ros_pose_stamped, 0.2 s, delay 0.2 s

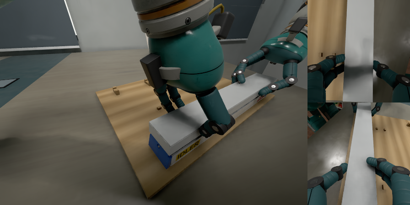R 402 -327 75, -23 69 -68, 87 46 17, 42, tips 0 -29 145, 12 23 145, -12 37 147. L 323 -111 72, 14 -33 -93, -94 -35 -1, 50, tips 0 34 145, 12 -33 146, -12 -33 146. Base. Head -12 35. Camera 186 -18 209, 80 -17 -57, -21 -98 0
right_pose: {position: {x: 0.4024, y: -0.3273, z: 0.0746}, orientation: {x: -0.447, y: -0.801, z: -0.268, w: 0.295}}
right_gripper: {position: 0.0425}
right_thumb: {thumb_x: 0.0000, thumb_y: -0.0293, thumb_z: 0.1451}
right_index: {index_x: 0.0115, index_y: 0.0233, index_z: 0.1451}
right_middle: {middle_x: -0.0115, middle_y: 0.0373, middle_z: 0.1471}
left_pose: {position: {x: 0.3233, y: -0.1108, z: 0.0721}, orientation: {x: 0.807, y: -0.561, z: 0.155, w: 0.099}}
left_gripper: {position: 0.0501}
left_thumb: {thumb_x: 0.0000, thumb_y: 0.0340, thumb_z: 0.1453}
left_index: {index_x: 0.0115, index_y: -0.0334, index_z: 0.1462}
left_middle: {middle_x: -0.0115, middle_y: -0.0330, middle_z: 0.1464}
base: {forward: 0.0000, left: 0.0000, turn_left: 0.000}
head: {pan: -0.208, tilt: 0.605}

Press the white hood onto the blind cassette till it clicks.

right_pose: {position: {x: 0.4038, y: -0.3303, z: 0.0609}, orientation: {x: -0.450, y: -0.800, z: -0.267, w: 0.293}}
right_gripper: {position: 0.0275}
right_thumb: {thumb_x: 0.0000, thumb_y: -0.0171, thumb_z: 0.1418}
right_index: {index_x: 0.0115, index_y: 0.0263, index_z: 0.1462}
right_middle: {middle_x: -0.0115, middle_y: 0.0159, middle_z: 0.1421}
left_pose: {position: {x: 0.3233, y: -0.1099, z: 0.0582}, orientation: {x: 0.807, y: -0.562, z: 0.153, w: 0.099}}
left_gripper: {position: 0.0352}
left_thumb: {thumb_x: 0.0000, thumb_y: 0.0115, thumb_z: 0.1393}
left_index: {index_x: 0.0115, index_y: -0.0149, index_z: 0.1423}
left_middle: {middle_x: -0.0115, middle_y: -0.0155, middle_z: 0.1424}
head: {pan: -0.210, tilt: 0.604}
